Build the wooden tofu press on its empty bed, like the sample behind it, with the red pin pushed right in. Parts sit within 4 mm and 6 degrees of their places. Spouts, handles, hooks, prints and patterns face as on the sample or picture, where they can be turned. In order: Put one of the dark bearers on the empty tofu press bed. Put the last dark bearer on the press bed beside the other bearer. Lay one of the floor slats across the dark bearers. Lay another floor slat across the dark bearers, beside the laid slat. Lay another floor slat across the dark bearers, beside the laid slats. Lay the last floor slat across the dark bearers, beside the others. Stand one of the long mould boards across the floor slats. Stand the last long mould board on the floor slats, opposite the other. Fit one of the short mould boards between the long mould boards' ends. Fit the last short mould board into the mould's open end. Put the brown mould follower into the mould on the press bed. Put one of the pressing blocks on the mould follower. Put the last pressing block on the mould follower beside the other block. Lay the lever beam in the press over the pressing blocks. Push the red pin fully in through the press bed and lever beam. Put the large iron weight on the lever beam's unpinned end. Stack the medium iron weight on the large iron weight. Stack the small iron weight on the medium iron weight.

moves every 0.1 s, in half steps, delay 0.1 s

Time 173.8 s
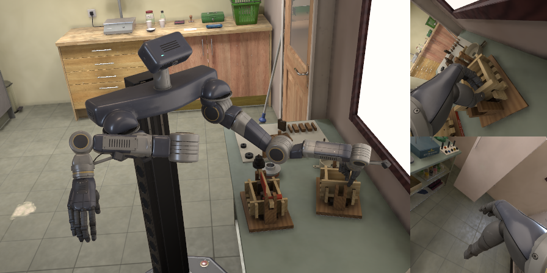C528 R407689478500600500508500400096t515488623i521606624m504606625r487607622l472604602e473651515 L632747589489599506476503403006t514463624i523442625m505442625r490462558l478458551e560705594

L498508500
hold
hold
hold
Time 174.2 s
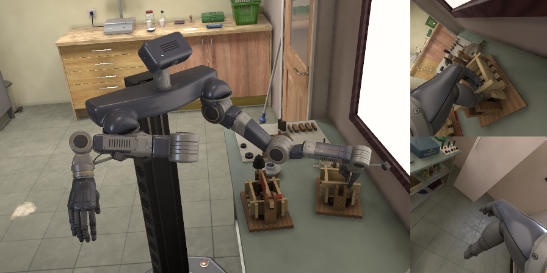C528 R407689478500600500508500400096t515488623i521606624m504606625r487607622l472604602e473651515 L632749589489599506476503403006t514463624i523442625m505442625r490462558l478458551e560705593

L496508502
L496516504502498500500
L498520502
L498518502
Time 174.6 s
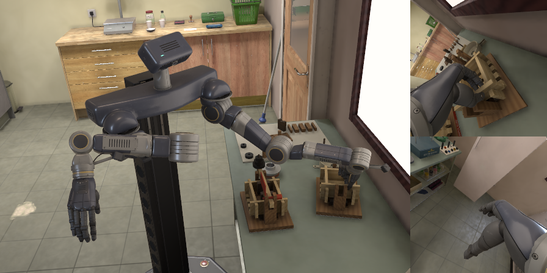C528 R407689478500600500508500400096t515488623i521606624m504606625r487607622l472604602e473651515 L632751589489599506477504403006t514463624i523442625m505442625r490462558l478458551e560705593

L496514502
L496508502
hold
L498500502
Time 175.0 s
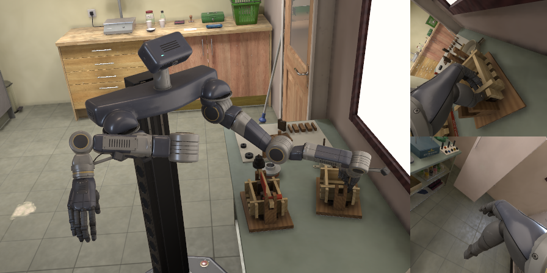C528 R407689478500600500508500400096t515488623i521606624m504606625r487607622l472604602e473651515 L632754589489599506477504403006t514463624i523442625m505442625r490462558l478458551e560705593

hold
L496500502
hold
hold
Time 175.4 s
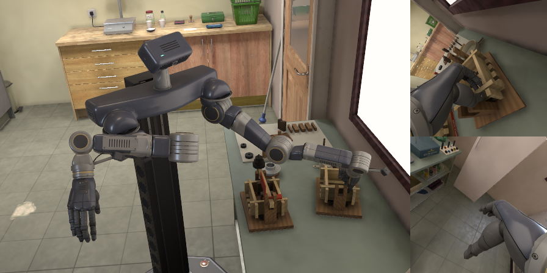C528 R407689478500600500508500400096t515488623i521606624m504606625r487607622l472604602e473651515 L632755589489599506477504403006t514463624i523442625m505442625r490462558l478458551e560705593

Lt501484494i499508497m500509495
Lt500495498i500503499m500503498
L498498504t500501500i500499500m500499500
Lt500502500i500498500m500498500
L498498504t500502500i500496500m500496500
